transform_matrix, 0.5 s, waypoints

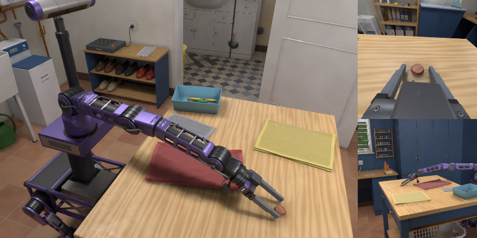R 924 -173 882, 86 -9 -50, -10 -99 0, 62. Camera 837 -842 1626, -29 78 -56, 94 35 0
matrix: 0.497 -0.104 0.862 0.924 -0.053 -0.995 -0.090 -0.173 0.866 -0.001 -0.500 0.882; gripper: 0.062

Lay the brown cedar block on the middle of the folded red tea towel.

matrix: 0.496 -0.104 0.862 0.926 -0.053 -0.995 -0.090 -0.172 0.867 -0.001 -0.499 0.876
